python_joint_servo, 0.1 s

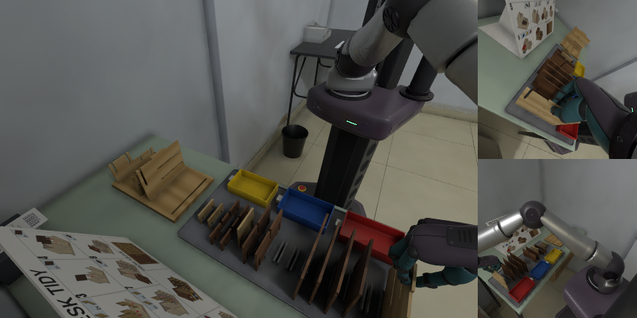R joints -40 60 31 60 -52 96 142, 460 398 149, -1 0 -100, 35 -94 0, 1, tips 15 40 124, 21 56 125, 4 56 124, -10 40 66, -21 39 60. Torso joints 682. Base. Camera 767 361 558, -44 -61 -66, -79 61 -5
arm.servo_j([-0.699, 1.043, 0.547, 1.046, -0.912, 1.677, 2.486])
arm.gripper.move(0.001)
arm.move_thumb(0.015, 0.040, 0.124)
arm.move_index(0.021, 0.056, 0.125)
arm.move_middle(0.004, 0.056, 0.124)
arm.move_ring(-0.010, 0.040, 0.066)
arm.move_little(-0.021, 0.039, 0.060)
torso.move(0.682)
base.move(0.000, 0.000, 0.000)

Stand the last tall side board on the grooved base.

arm.servo_j([-0.699, 0.979, 0.558, 1.013, -0.896, 1.752, 2.434])
arm.gripper.move(0.000)
arm.move_thumb(0.016, 0.051, 0.120)
arm.move_index(0.020, 0.050, 0.123)
arm.move_middle(0.004, 0.051, 0.121)
arm.move_ring(-0.010, 0.041, 0.066)
